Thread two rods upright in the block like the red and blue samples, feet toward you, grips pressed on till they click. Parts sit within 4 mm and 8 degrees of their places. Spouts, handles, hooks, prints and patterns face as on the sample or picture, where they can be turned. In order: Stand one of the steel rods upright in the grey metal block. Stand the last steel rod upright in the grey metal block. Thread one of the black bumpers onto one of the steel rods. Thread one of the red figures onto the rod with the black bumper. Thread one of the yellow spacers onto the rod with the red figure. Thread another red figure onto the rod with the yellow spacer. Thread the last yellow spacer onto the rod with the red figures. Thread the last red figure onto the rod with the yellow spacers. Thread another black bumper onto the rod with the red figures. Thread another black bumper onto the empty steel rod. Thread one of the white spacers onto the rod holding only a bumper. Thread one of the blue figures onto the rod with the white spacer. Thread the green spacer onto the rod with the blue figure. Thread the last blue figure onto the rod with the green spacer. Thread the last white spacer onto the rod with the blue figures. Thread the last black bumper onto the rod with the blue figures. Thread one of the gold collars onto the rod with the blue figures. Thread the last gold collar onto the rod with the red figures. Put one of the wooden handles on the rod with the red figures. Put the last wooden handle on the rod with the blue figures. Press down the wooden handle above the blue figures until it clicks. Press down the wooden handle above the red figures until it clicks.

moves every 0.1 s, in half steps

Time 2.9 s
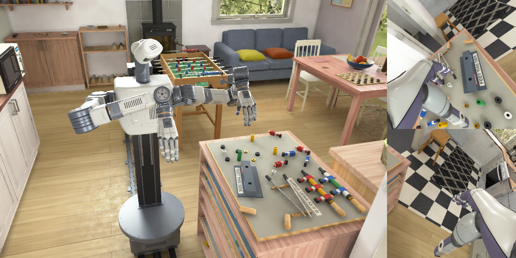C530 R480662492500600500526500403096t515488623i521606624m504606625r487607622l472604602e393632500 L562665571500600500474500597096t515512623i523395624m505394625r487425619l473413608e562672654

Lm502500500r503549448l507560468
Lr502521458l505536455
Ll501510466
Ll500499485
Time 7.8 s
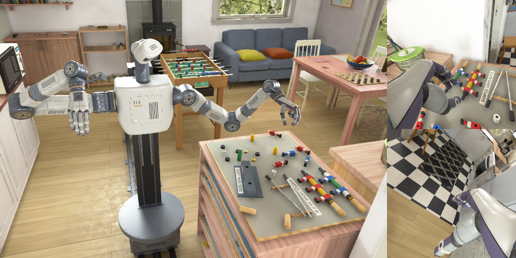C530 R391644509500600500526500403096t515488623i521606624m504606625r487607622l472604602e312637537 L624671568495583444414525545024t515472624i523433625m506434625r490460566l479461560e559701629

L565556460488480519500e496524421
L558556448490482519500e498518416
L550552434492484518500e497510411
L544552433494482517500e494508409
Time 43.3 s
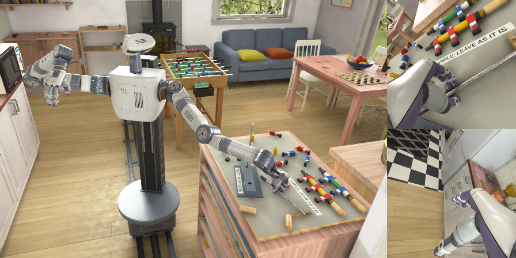C530 R341644574500600500482500402096t515488623i521606624m504606625r487607622l472604602e282637633 L600725507500600499412500453017t515469624i524437625m506438626r491460566l479461559e520680556

Lt500495500i500505500m500506500
Lt500496500i500505500m500506500
Lt500496500i500505500m500506500
Lt500499500i500506500m500501499
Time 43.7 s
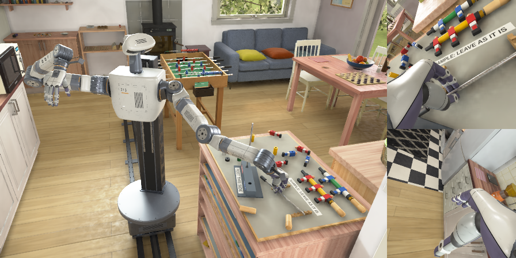C530 R341644574500600500482500402096t515488623i521606624m504606625r487607622l472604602e282637633 L600725507500600499412500453005t515465625i524444626m506445626r491460566l479461559e520680556

Lt500498500i500503500m500502499
Lt500493498i499502499m500504498r499500499
Lt501487496i498504498m499507498r500500497l501499498
Lt502484494i498505497m499507496r500500497
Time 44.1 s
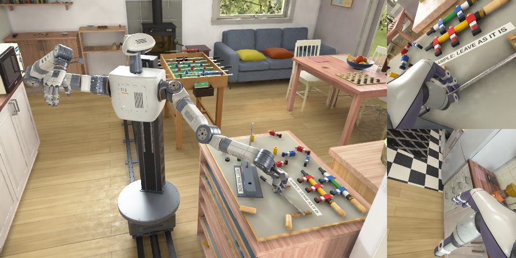C530 R341644574500600500482500402096t515488623i521606624m504606625r487607622l472604602e282637633 L600725507500600499412500453004t515464625i524445626m506446626r490460565l479461559e520680556

Lt502486495r500500497l501499497
Lt501486495i499507497m500508496r500500497
Lm500508497r500500497l500500498
Lr500500497l500500498
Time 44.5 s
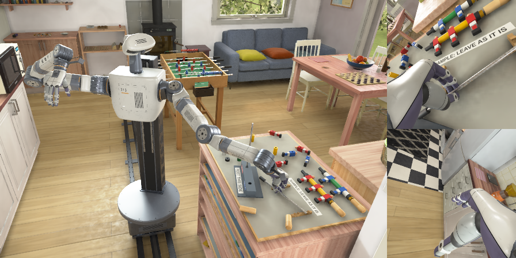C530 R341644574500600500482500402096t515488623i521606624m504606625r487607622l472604602e282637633 L600725507500600499412500453002t515463624i524445625m507446626r490460561l479460555e520680556

hold
Lt501490497i498505499m499506498l500500499
Lt500497499i499502499m500502499r500500501
Lt500501500i500499500m500499500l500500501
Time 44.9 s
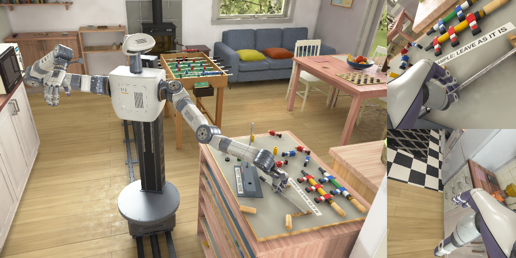C530 R341644574500600500482500402096t515488623i521606624m504606625r487607622l472604602e282637633 L600725507500600499412500453003t515464624i524445626m507446626r490460559l479460554e520680556

Lt500503500i501497500m500497500
Lt500504500i501496500m500496500
Lt500503500
Lt500501500i500498500m500496499r500500502l500500502
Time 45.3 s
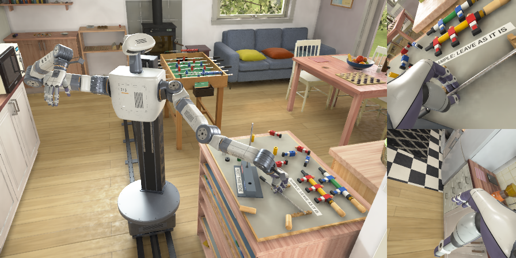C530 R341644574500600500482500402096t515488623i521606624m504606625r487607622l472604602e282637633 L600725507500600499412500453011t515468625i525441625m507442626r490460561l478460555e520680556

Lt500499500i499499500r500500503l501501502
Li499499500r500499503l501501503
L500498500500496500500r500500502
L498496501497492499500t500494500i500505500m500505500r500500503l500500503
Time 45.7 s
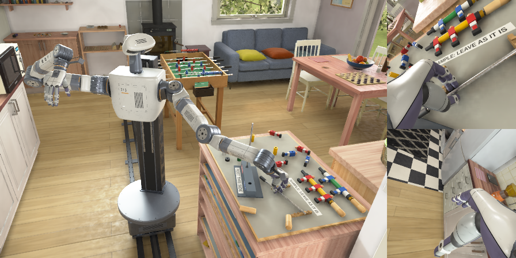C530 R341644574500600500482500402096t515488623i521606624m504606625r487607622l472604602e282637633 L600724507500600499412500452013t515467625i524440625m507439625r491459564l479461558e520679556

Ll500500502
Lt500495500i500506500m499505500
L500500500t500500499i500501500
Lt500494498i499503499m500502499r499500499l500500499
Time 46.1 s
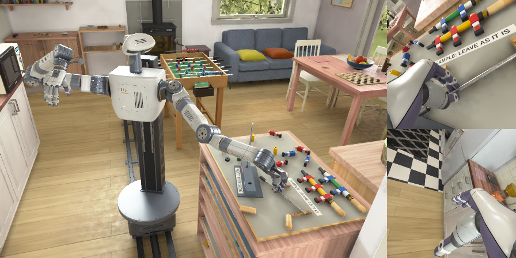C530 R341644574500600500482500402096t515488623i521606624m504606625r487607622l472604602e282637633 L600724507500600498413499450005t515464625i524444626m506444626r491460566l479461560e520680555

Lt501488496i499505498m500504498r499500497l500500498
Lt501485495i498506497m500505497r500500497l501500497
Li498506497r500500497
Li498507497m499506497r500500497l501499497
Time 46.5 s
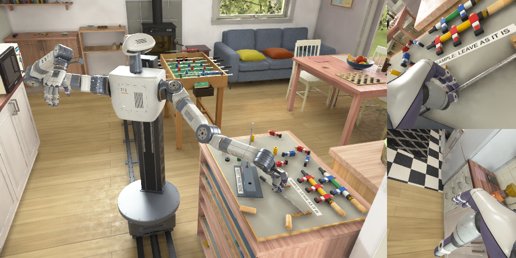C530 R341644574500600500482500402096t515488623i521606624m504606625r487607622l472604602e282637633 L600724507500600498413499450003t515462624i523444625m507444625r490460563l479461557e520679555

Li499507498r500500497
Lr500500497l500500498
L500496500r500499497l500500498
L500478500
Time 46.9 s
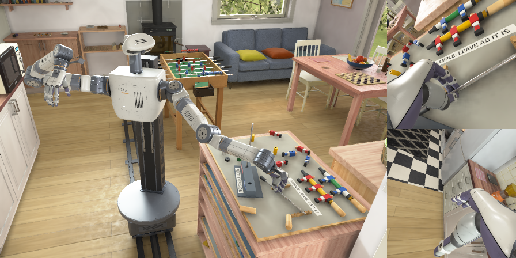C530 R341644574500600500482500402096t515488623i521606624m504606625r487607622l472604602e282637633 L600724507500600498413499450003t515462624i524444626m506444625r490460559l479460554e520679555

L500460500r500499498l500499498
L500452500
L499456498
L500472500r500499498l500499499
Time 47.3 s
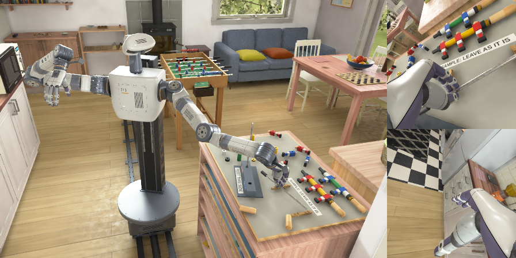C530 R341644574500600500482500402096t515488623i521606624m504606625r487607622l472604602e282637633 L600716507500600498413499450003t515462624i524444626m506444625r490459558l479459552e519677554

hold
hold
hold
L496490498495496496500
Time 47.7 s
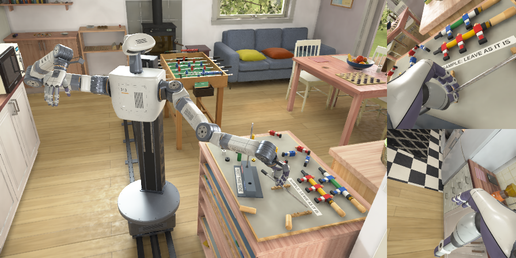C530 R341644574500600500482500402096t515488623i521606624m504606625r487607622l472604602e282637633 L600714507500600498413499450003t515462624i524444626m506444625r490458556l478459551e519676554

L489476493490490494500
L474460478485486490500
L458450464482484485500e455502475
L449446456481482483500
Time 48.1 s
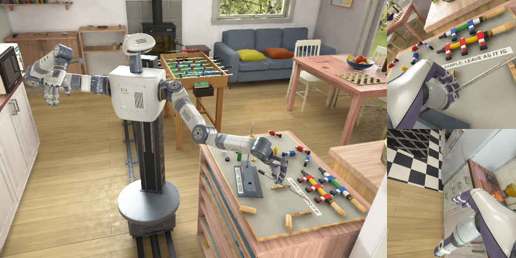C530 R341644574500600500482500402096t515488623i521606624m504606625r487607622l472604602e282637633 L595706502509599488418500442003t515462624i524444626m506444625r490458556l478459551e513678551

L450452457479480484500
L462468466480478486500
L474488478481480488500
L486508487486484492500
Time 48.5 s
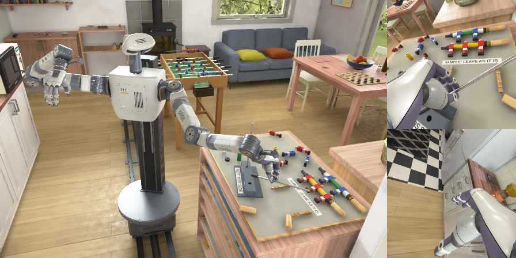C530 R341644574500600500482500402096t515488623i521606624m504606625r487607622l472604602e282637633 L588699495521595478427500432003t515462624i524444626m506444625r490458556l478459551e505678548

L493520495492490493500
L498516501
hold
hold
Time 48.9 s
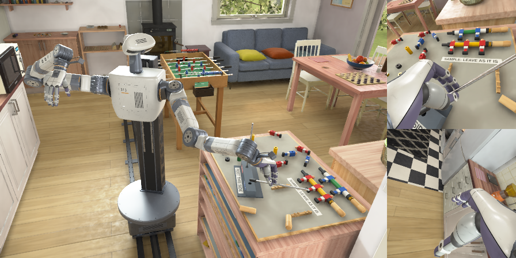C530 R341644574500600500482500402096t515488623i521606624m504606625r487607622l472604602e282637633 L587702493526593474431499427003t515462624i524444626m506444625r490458556l478459551e504681548

hold
L502510499499500498500
L503518498
L500516500495500496500
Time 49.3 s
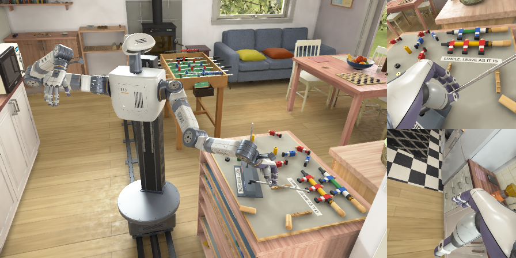C530 R341644574500600500482500402096t515488623i521606624m504606625r487607622l472604602e282637633 L587704493527593474431499427003t515462624i524444626m506444625r490458556l478459551e504682548

L498504504492498493500
L492494507490500490500
L490488510487500485500
L486484512483500482500
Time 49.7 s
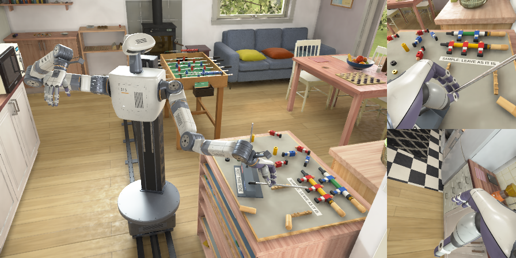C530 R341644574500600500482500402096t515488623i521606624m504606625r487607622l472604602e282637633 L586703494533588467431499427003t514462624i524444626m506444625r490458556l478459551e499689550

L486482515479500480500
L484482516479500480500t502488496i498508497r499499500
L482482517478500478500
L482482517478500478500
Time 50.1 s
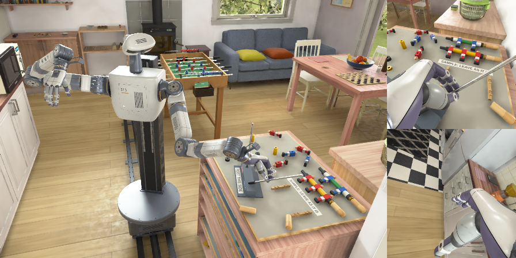C530 R341644574500600500482500402096t515488623i521606624m504606625r487607622l472604602e282637633 L583699497546576454431498428003t514462624i523445626m506444625r490457556l478459551e492700555

L481486520478500478500
L481488520479498480500
L481488520479498480500e485546539
L482488517481500479500e499550547
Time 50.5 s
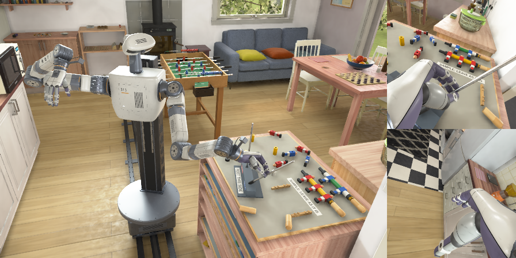C530 R341644574500600500482500402096t515488623i521606624m504606625r487607622l472604602e282637633 L580696501557560443431497428003t514462624i523445626m506444625r490457556l478459551e487711562

L482490517481500479500e499544547
L486492515484500484500e499534538
L490494510489500488500e503524529
L496496505494500494500e505512516
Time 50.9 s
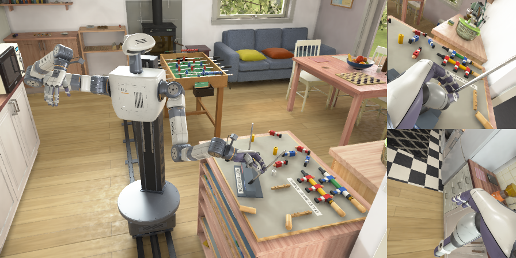C530 R341644574500600500482500402096t515488623i521606624m504606625r487607622l472604602e282637633 L577693504563545437430497428003t514462624i523445626m506444625r490457556l478459551e487718570

L498498501e504504507
Le501500502
hold
L498500501499500498500
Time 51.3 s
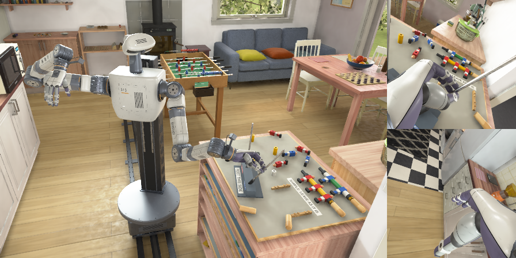C530 R341644574500600500482500402096t515488623i521606624m504606625r487607622l472604602e282637633 L577693504564544437430497428003t514462624i523445626m506444625r490457556l478459551e487719571

L494500506494500494500e502512515
L490500510490500490500e506522531
L484498516484500484500e511530547
L481498520480500481500e508532553
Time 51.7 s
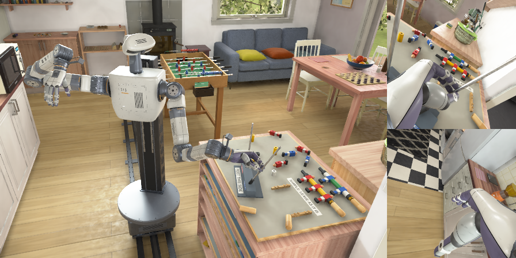C530 R341644574500600500482500402096t515488623i521606624m504606625r487607622l472604602e282637633 L575693506567535434430497428003t514462624i523445626m506444625r490457556l478459551e488723577

L480502521479500480500e511532558
L479504519479500480500e516528560
L479506519482500480500e511524556
L481510520483500482500e500520548
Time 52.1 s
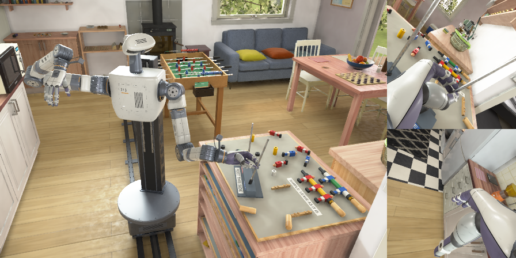C530 R341644574500600500482500402096t515488623i521606624m504606625r487607622l472604602e282637633 L570693510570514430430497429003t514462624i523445625m506444625r490457556l478459551e491729589

L484510516485500486500e502516540
L486510512490500490500e510510533
L492506507494500494500
hold
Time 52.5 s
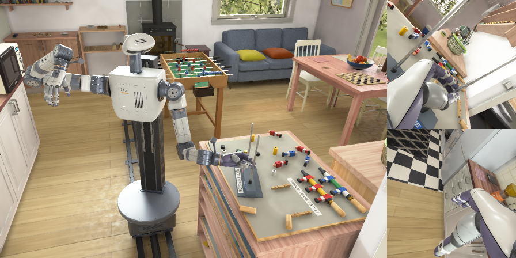C530 R341644574500600500482500402096t515488623i521606624m504606625r487607622l472604602e282637633 L568694513571503430430497429003t514462624i523445625m506444625r490457556l478459551e492731596

hold
hold
L498510501499500498500
L498518504
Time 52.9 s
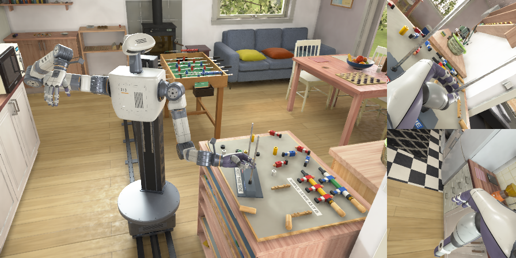C530 R341644574500600500482500402096t515488623i521606624m504606625r487607622l472604602e282637633 L567696513571502430430497429003t514462624i523445625m506444625r490457556l478459551e492731597

L498522504499500498500
L498520504496500498500t501491497i499506498m500505498
L498512501t500497499i500502499m500502499
Lt500501500i500499500m500499500
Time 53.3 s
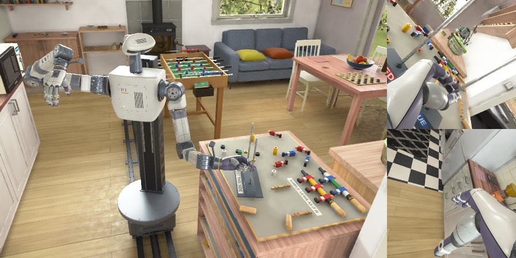C530 R341644574500600500482500402096t515488623i521606624m504606625r487607622l472604602e282637633 L567699513571500429430497429004t514463624i523444625m506444625r490457556l478459551e491732599

L500500500t500503500i500496500m500497500
Lt500504500i500495500m500495500
Lt501508500i500492500m500492500r500501502l500501502
Lt501506500m500494500r500502506l501502506
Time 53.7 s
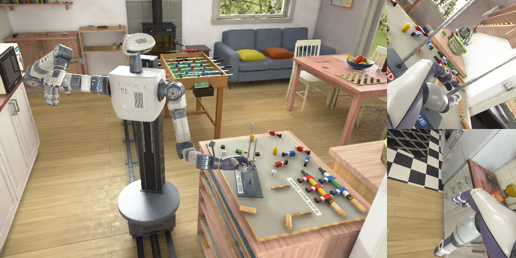C530 R341644574500600500482500402096t515488623i521606624m504606625r487607622l472604602e282637633 L567699513571500429430497429018t514470624i523437625m506437625r490458557l478459553e491732599

Lt501503500m500497500r500501504
Lr500500502l500500502
Lr500500502l500500502
Ll501501502
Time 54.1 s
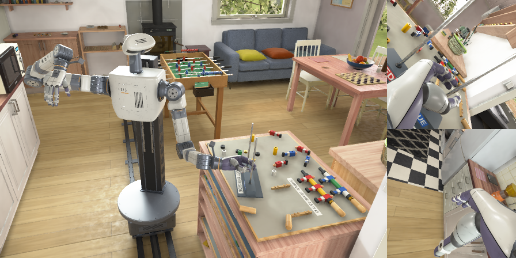C530 R341644574500600500482500402096t515488623i521606624m504606625r487607622l472604602e282637633 L567699513571500430430497429021t515471624i523435625m506435625r490459562l478460557e491732599

Lr500500502l501501503
Lr500500502
Lr500500502
Lr500500502
hold
Lr500501501
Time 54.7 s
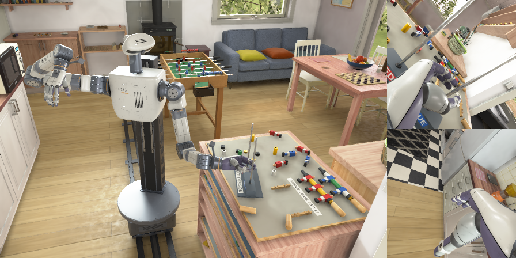C530 R341644574500600500482500402096t515488623i521606624m504606625r487607622l472604602e282637633 L567699513571500430430497429021t515471624i523435626m506435625r490459566l479461560e491732599

hold
hold
hold
L487490514501500502500e511502515
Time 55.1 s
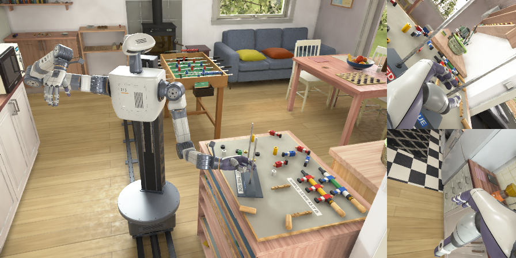C530 R341644574500600500482500402096t515488623i521606624m504606625r487607622l472604602e282637633 L567699513571500430430497429021t515471624i523435626m506435625r490460566l479461560e491732599

L470478529504498502500e517504525
L458458543506498503500e506506522
L450444550508498507500e504504514
L448434553509496508500e506498503
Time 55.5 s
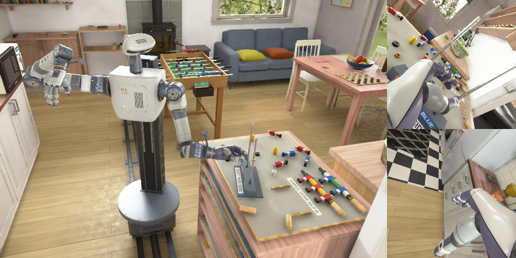C530 R341644574500600500482500402096t515488623i521606624m504606625r487607622l472604602e282637633 L557689523572507431431497428021t515471624i523435626m506435625r490460566l479461560e493733604

L449430555510494510500e499496487
L454430557511492512500e486494469
L459430561514490513500e482490453
L465428564515488514500e486484439
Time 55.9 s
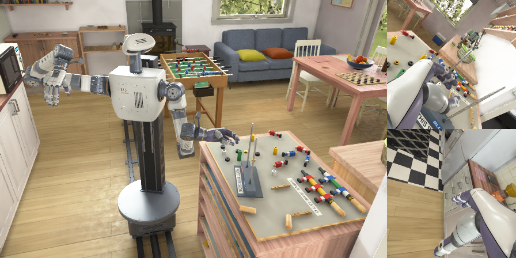C530 R341644574500600500482500402096t515488623i521606624m504606625r487607622l472604602e282637633 L549677534574518435435498424021t515471624i523435626m506435625r490460566l479461560e491732598

L473428569518484515500e477476421
L490440566519482517500e483468418
L502452559517482518500
L510468545513484515500e499468443
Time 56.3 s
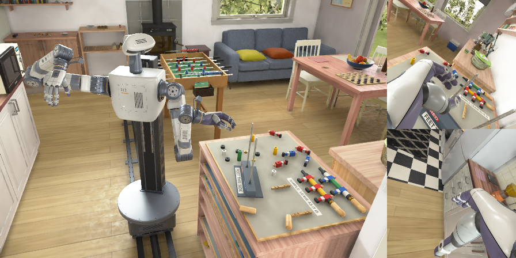C530 R341644574500600500482500402096t515488623i521606624m504606625r487607622l472604602e282637633 L546664550578536449445501417021t515471624i523435626m506435625r490460566l479461560e488726582

L511482531510488510500e492478463
L508494514e492490482
Le496498493
L500500500
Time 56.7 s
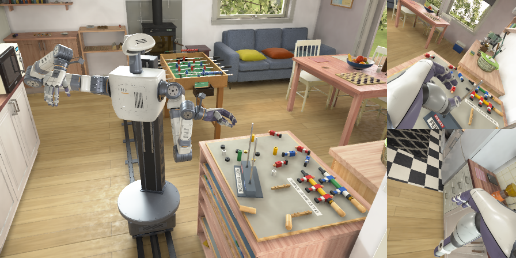C530 R341644574500600500482500402096t515488623i521606624m504606625r487607622l472604602e282637633 L547662553578541453448502415021t515471624i523435626m506435625r490460566l479461560e487723577

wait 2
Lt500504501i500494501m500504498
Lt499517502i498481502m499515486
Lt500530501i496470501m499522467
Lt501532498i496468497m500516461
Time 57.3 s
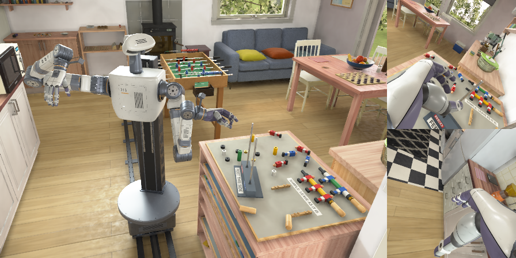C530 R341644574500600500482500402096t515488623i521606624m504606625r487607622l472604602e282637633 L547662553579540453448502415039t514488627i521415628m505452608r490460566l479461560e487723577

Lt501524497i494479496m501504471
Lt500513497m501500485
Lm501501494
Lm500500495
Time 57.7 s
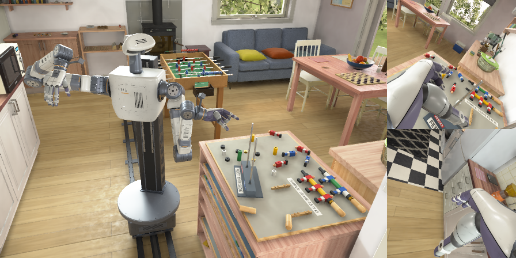C530 R341644574500600500482500402096t515488623i521606624m504606625r487607622l472604602e282637633 L547662553579540453448502415071t515511623i516394624m506457578r490460566l479461560e487723577

L501500502t500491501i499505502
L508498514503496505500t500484502i499512502
L519498528507492512500t500485501i500511501e490484475
L535506544513490518500t500489500i500508500e485478467
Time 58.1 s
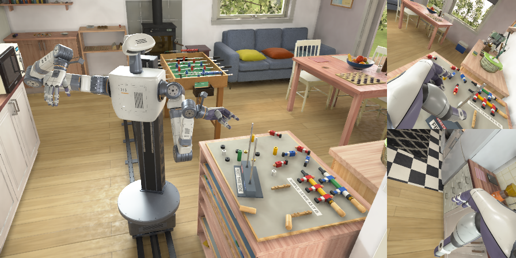C530 R341644574500600500482500402096t515488623i521606624m504606625r487607622l472604602e282637633 L549662556578545456450502413051t515498625i515406627m506457574r490460566l479461560e487722575

L548516555517488525500t500490499i500505498e505478472
L560530560516488528500t500487500i500508499e507480475
L568542562514490529500t500494500i500510500e503482477
L568552558513492527500t500496500i500512500e508488486
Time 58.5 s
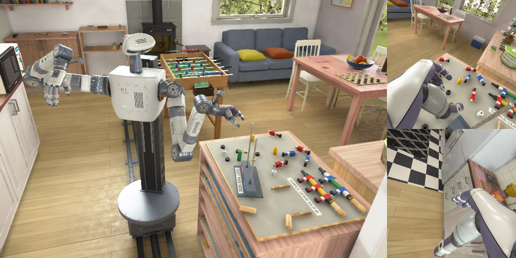C530 R341644574500600500482500402096t515488623i521606624m504606625r487607622l472604602e282637633 L561669569570564468456503410034t515485624i515416625m506457574r490460566l479461560e487717569

L568554553513494527500t500498500i500505500e506484483
L567558549512496525500i500505500e507484484
L565566545511498524500t500498500e502484480
L561574541509498520500t500498500i500505500e505494493
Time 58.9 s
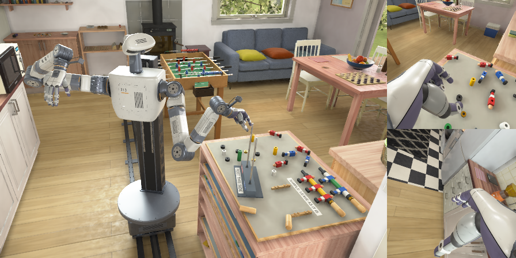C530 R341644574500600500482500402096t515488623i521606624m504606625r487607622l472604602e282637633 L575683580557578476458503409028t515483624i515424626m506457574r490460566l479461560e489714566

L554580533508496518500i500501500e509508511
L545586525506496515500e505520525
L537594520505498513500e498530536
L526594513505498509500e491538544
